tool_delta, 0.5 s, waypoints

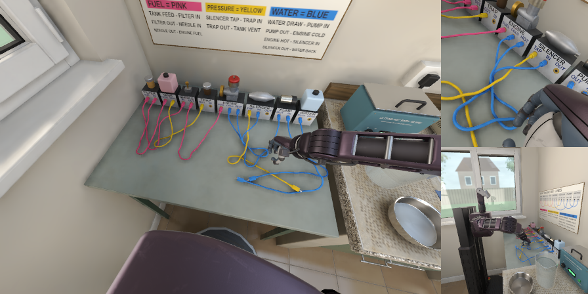R 173 472 276, -24 96 -12, -10 10 99, 9, tips 15 24 91, 15 54 92, 6 36 63, -9 34 56, -18 32 50. Base. Head 23 56. Camera 531, 0 83 56, 100 0 0

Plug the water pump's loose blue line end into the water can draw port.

R540459544508498444499t499500499i500501500m500500500r500500500l500500500 B500500500
